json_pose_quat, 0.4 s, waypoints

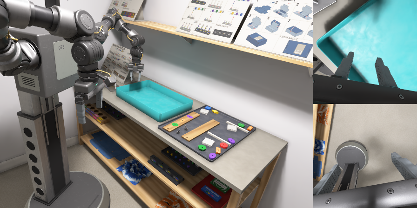R 420 -259 349, 0 0 -100, 13 -99 0, 110. L 172 617 146, 0 0 -100, 95 32 0, 47. Base. Camera 845 -819 733, -29 85 -44, 93 36 9
{"right": {"position": [0.420, -0.259, 0.349], "rotation": [0.000, 0.998, 0.066, 0.002], "gripper": 0.110}, "left": {"position": [0.172, 0.617, 0.146], "rotation": [0.001, -0.585, -0.811, 0.002], "gripper": 0.047}, "base": [0.000, 0.000, 0.000]}

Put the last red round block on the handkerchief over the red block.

{"right": {"position": [0.421, -0.260, 0.350]}, "left": {"position": [0.328, 0.560, 0.146], "rotation": [0.001, -0.745, -0.667, 0.003]}}
